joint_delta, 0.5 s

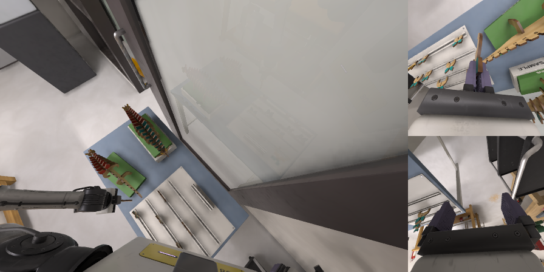R joints -66 21 19 133 -148 87 -139, -23 -370 244, -30 7 -95, -62 -77 14, 94. L joints 9 86 -87 131 21 -51 5, 89 405 239, -8 5 -100, 94 33 -5, 6. Torso joints 743. Camera 215 13 981, 36 9 -93, 24 -97 0

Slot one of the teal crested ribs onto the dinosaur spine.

R500500500500499500500500 L534565546439647603567494
